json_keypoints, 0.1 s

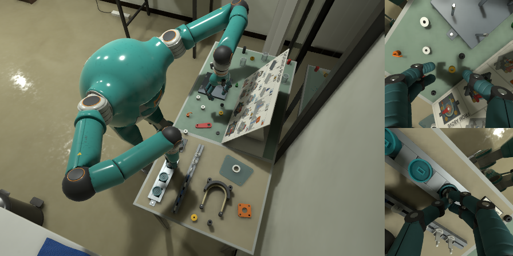R 391 -166 48, -9 -1 -100, -85 52 7, 0, tips 0 -5 146, 12 8 147, -12 6 146. L 375 205 111, 0 0 -100, 55 84 0, 45, tips 0 31 146, 12 -31 146, -12 -30 146. Base. Camera 690 -416 965, -30 41 -86, 81 59 0
{"right": {"points": [401.9, -164.0, 168.0, 399.7, -170.9, 47.8, 382.7, -160.5, 49.1], "thumb": [0.0, -4.7, 145.6], "index": [11.5, 7.8, 146.8], "middle": [-11.5, 5.8, 146.3]}, "left": {"points": [375.0, 204.7, 231.4, 393.1, 231.6, 111.4, 357.6, 177.5, 111.4], "thumb": [0.0, 31.3, 145.7], "index": [11.5, -30.6, 146.4], "middle": [-11.5, -30.5, 146.5]}, "base": [0.0, 0.0, 0.000]}

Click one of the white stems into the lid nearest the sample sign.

{"right": {"points": [401.9, -163.9, 163.0, 399.7, -170.9, 42.8, 382.6, -160.5, 44.1], "thumb": [0.0, -2.7, 144.2], "index": [11.5, 4.6, 145.7], "middle": [-11.5, 4.8, 146.0]}, "left": {"points": [375.0, 204.8, 231.6, 393.0, 231.5, 111.6, 357.7, 177.7, 111.6], "thumb": [0.0, 31.8, 145.6], "index": [11.5, -30.4, 146.4], "middle": [-11.5, -31.0, 146.4]}, "base": [0.0, -0.1, 0.000]}
